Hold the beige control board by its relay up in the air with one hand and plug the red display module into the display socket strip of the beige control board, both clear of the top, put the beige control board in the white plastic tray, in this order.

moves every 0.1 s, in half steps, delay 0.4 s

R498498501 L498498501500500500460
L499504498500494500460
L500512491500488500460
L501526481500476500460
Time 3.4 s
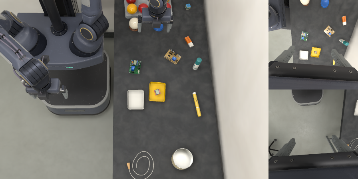C569 R425778348500600500600500501110e368729402 L527775423500600500600500501110e460720463

L501538472500464500460
L503554460499450498460
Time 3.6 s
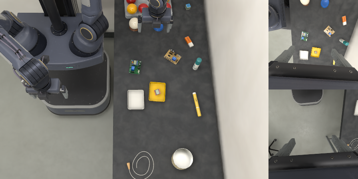C569 R425778348500600500600500501110e368729402 L527775422500600500600500502110e460720463

L506566449499438498472
L508580439500426500500
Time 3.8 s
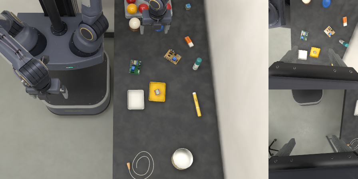C569 R425778348500600500600500501110e368729402 L527777421500600500600500508085e461720463

L509588433500418500500
L509594429499412498500
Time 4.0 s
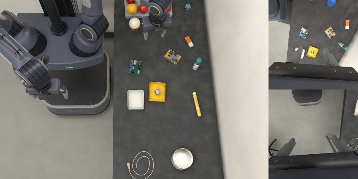C569 R425778348500600500600500501110e368729402 L528782417500600500597500523056e462719461

L508594427497412499500
L508592430497414499500
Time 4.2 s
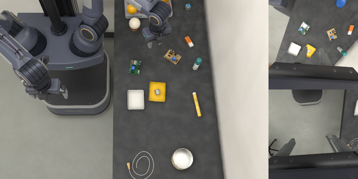C569 R425778348500600500600500501110e368729402 L529790411500600501589500546035e465719458

L509594429499412498500
L508584434499420498500
